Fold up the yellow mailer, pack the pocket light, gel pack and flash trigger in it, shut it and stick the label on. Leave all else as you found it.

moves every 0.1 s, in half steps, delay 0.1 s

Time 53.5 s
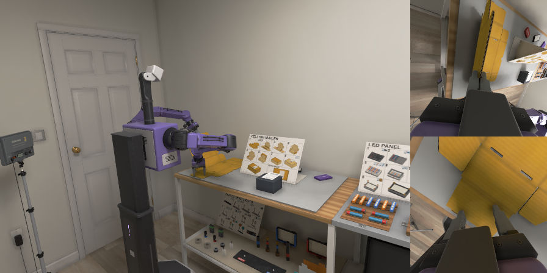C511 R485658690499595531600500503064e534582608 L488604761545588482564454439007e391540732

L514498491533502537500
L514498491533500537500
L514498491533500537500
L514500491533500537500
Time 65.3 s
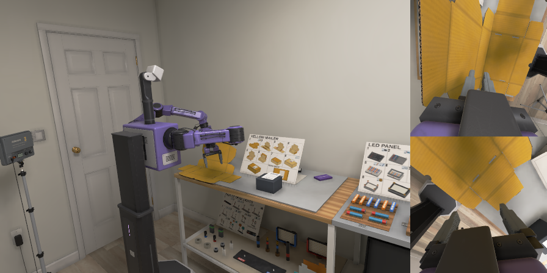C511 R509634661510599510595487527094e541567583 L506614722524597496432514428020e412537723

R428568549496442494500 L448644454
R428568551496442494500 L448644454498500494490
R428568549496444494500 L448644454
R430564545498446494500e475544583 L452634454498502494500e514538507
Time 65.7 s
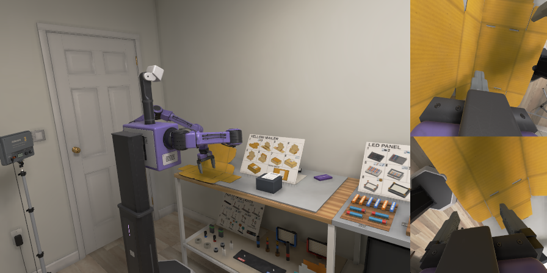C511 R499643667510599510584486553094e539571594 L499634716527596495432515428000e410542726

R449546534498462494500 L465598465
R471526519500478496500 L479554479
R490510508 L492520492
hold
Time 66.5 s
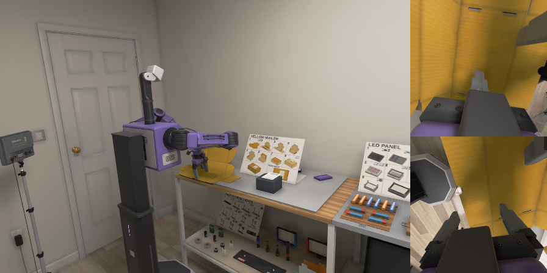C511 R490652674511599511568484572094e536577605 L493652710529595494432516428000e412547727

R502526508 L498534512
R502528510 L500530506
R502528510 L500522504
R502528510 L500518500
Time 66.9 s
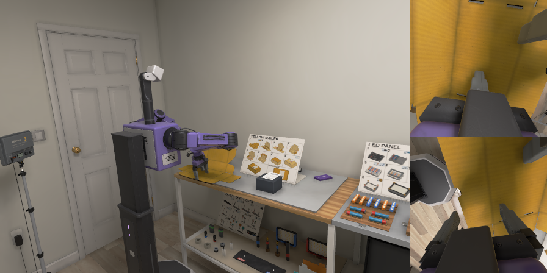C511 R490655675511599511568484572094e535578606 L492657711529596494432516428000e413550727

R508520512e496518502 L500514500
R513512516 L500514500
R513502514498500502500
R510496512498500504500 L500514500
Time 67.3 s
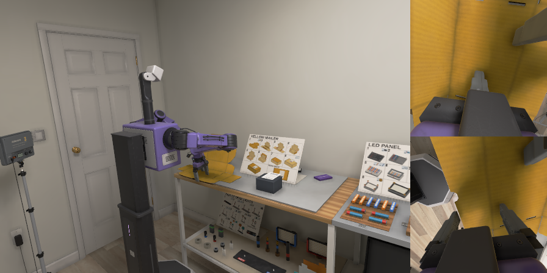C511 R490659676511599511568484572094e535581607 L492658711530595494432516428000e414551727

R506488510496500504500
R508480510496500504500
R511470514
R515460515498502504500
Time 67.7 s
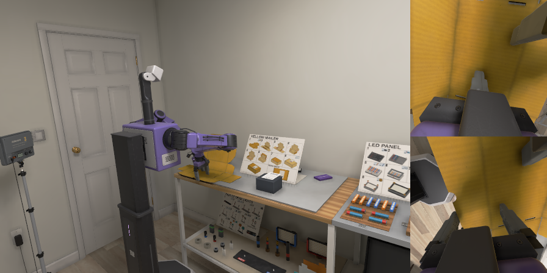C511 R491658677508599509568488572094e535580607 L492658711530595494432517428000e414551727

R519450523498502504500
R525444529496502504500e502474504
R529444537 L498514498
R534450543498502502500
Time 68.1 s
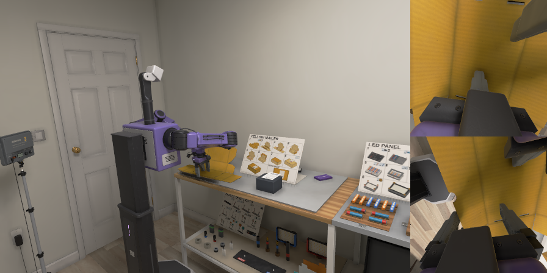C511 R493651678506600506568491573094e535576608 L493658711530595495432517428000e414551727

R538462545500502502500
R538476545500502500492
R538490543502502500500
R536504541502502498481e494508510
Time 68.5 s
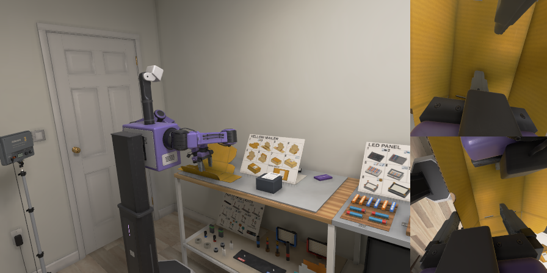C511 R498644684504600504568494573090e535573609 L493658711530595495432517428000e414551727

R533514535
R529522531502500498486
R529528529
R527532527502500500490
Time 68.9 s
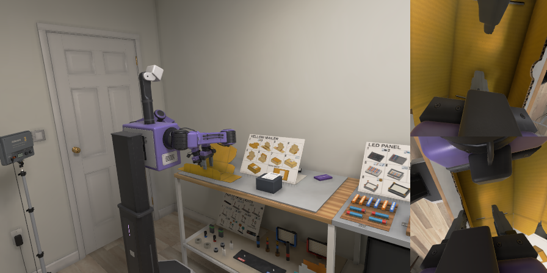C511 R502645689504600504568494573058e534574612 L493658711530595494432517428000e414551727

R521530521
R517522515502500498497
R508514510500500498500
R502504502
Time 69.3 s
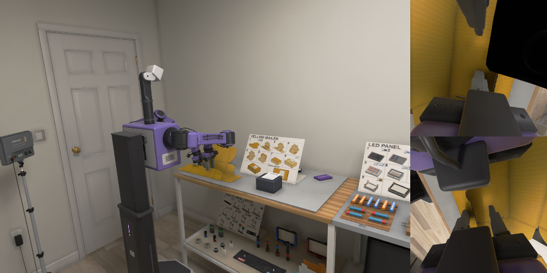C511 R506649692504600505568494573046e533576613 L493658711530595494432517428000e414551727

R489482486e506490492
R475460471e513482477
R458442454
R452436448
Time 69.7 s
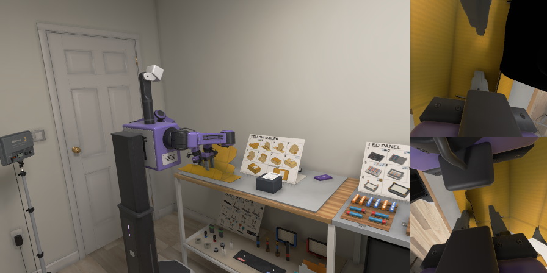C511 R504647691504600505568494573046e533576612 L493658711530595494432517428000e414551727

R460452458
hold
hold
hold
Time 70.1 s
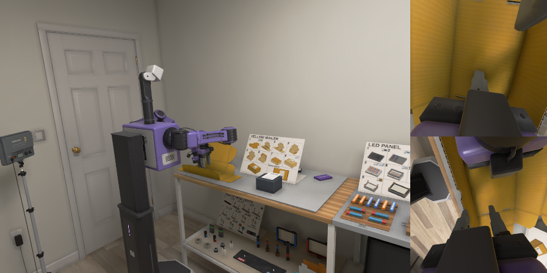C511 R498639684505600505568492573046e535570609 L493658711530595494432517428000e414551727

hold
hold
hold
R502500504
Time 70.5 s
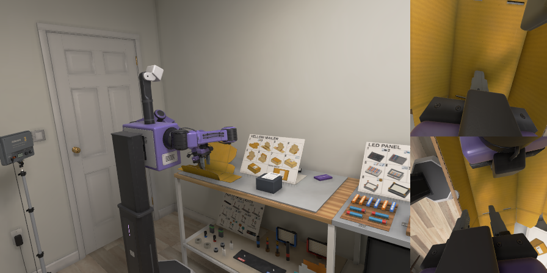C511 R497639684505600505568493573046e535570609 L493658711530595494432517428000e414551727

hold
R502502504
hold
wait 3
Le492526510
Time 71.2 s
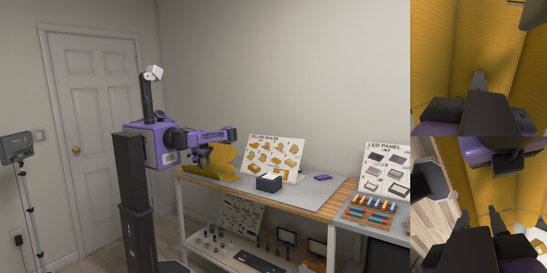C511 R498639684505600505568493573046e535570609 L493658711530595494432517428000e414551727

Le477548523
Le461574534
Le453592536
R500500502 L498514498e451598532
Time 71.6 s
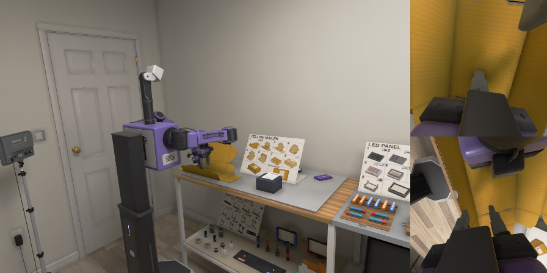C511 R498639684505600505568493573046e535570609 L493658711529595495432517428000e411555729

Le451604524
Le453606516
Le456608508
L498514498496500500500e460606500
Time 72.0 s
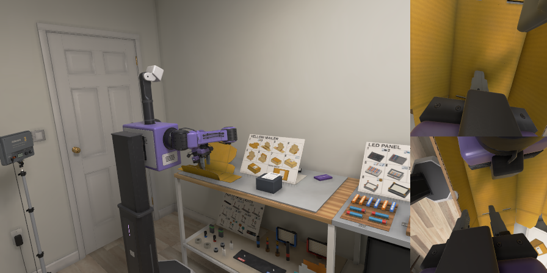C511 R498639684505600505568493573046e535570609 L493658711529596495432517429000e404569734

Le470588495
hold
hold
hold
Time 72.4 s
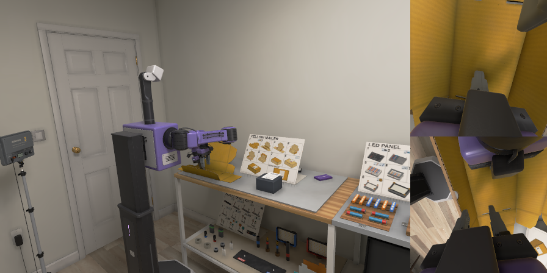C511 R498639684505600505568493573046e535570609 L493658711529595494432516429000e398582734

hold
hold
R493480486502526500493 L498500500
R489458470504552500485e507466480 L500484500500500500516
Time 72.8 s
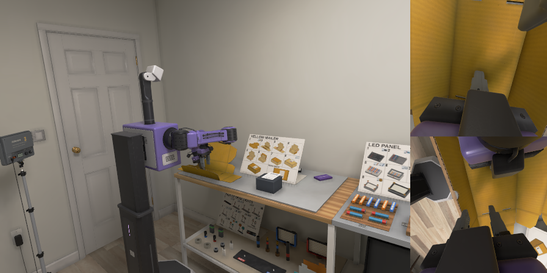C511 R498639684505600505568493573046e535570609 L493658711529595494432516429000e398583734

R490440448504574500500 L506476502506498500500
R495434434502582500492 L512470502514496497531
R505440422502584500500e516440439 L518472503522496495500
R511450416502584500493e513448433 L520476505524496493516
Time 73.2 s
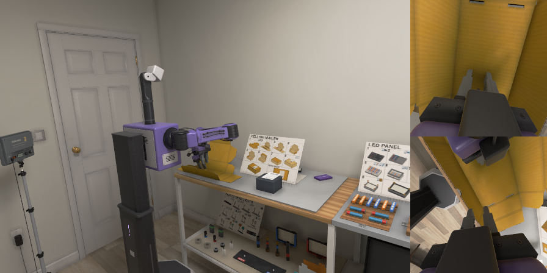C511 R496631678507600505588492547023e537563605 L493655712530595496433518428031e398581734

R513472415502586500500e511462433 L522480507524496493500
R511492420504586500494e511472431 L522480505524496493516
R507520426508586500500e510488440 L520482507524498493500e516494497
R503544434512584502497e508506442 L518482507524498493515e518496493
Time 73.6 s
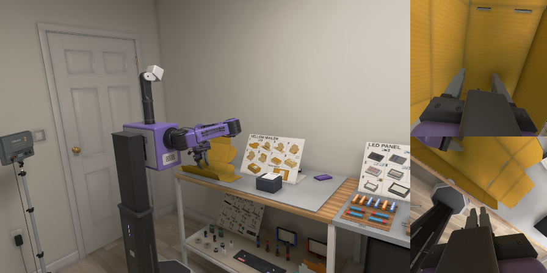C511 R498625665509600504600491503010e539556594 L497652712533594509435529430063e402579734

R506570444518582501500e510526444 L516484505524498491500
R510586454524580503495e508544444 L516484505524496491516
R524598461532576503500e507558428 L516486507524496491500
R533596465534568503500e503562418 L516486507522496491500e514494495
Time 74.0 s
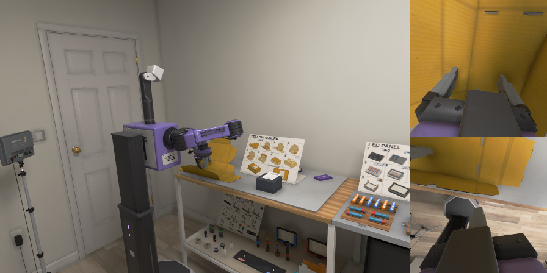C511 R499634656511599508590493458000e540559585 L499649713537591521437541434094e404578733

R529570475526548503500
R517540485516526501500 L506494502
hold
L498500502502500500500
